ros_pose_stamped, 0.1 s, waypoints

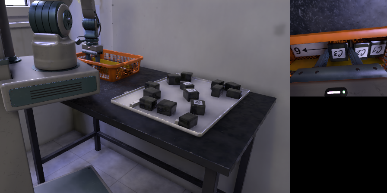R 327 300 40, 0 0 -100, -35 94 0, 55. Base. Camera -158 -853 379, 54 75 -38, 82 -58 3
pose: {position: {x: 0.3268, y: 0.2996, z: 0.0402}, orientation: {x: 0.176, y: -0.984, z: 0.000, w: 0.001}}
gripper: {position: 0.0555}
base: {forward: 0.0000, left: 0.0000, turn_left: 0.000}

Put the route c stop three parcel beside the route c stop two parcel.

pose: {position: {x: 0.3272, y: 0.2971, z: 0.1172}, orientation: {x: 0.176, y: -0.984, z: 0.000, w: 0.000}}
gripper: {position: 0.0574}
base: {forward: -0.0001, left: 0.0000, turn_left: 0.000}
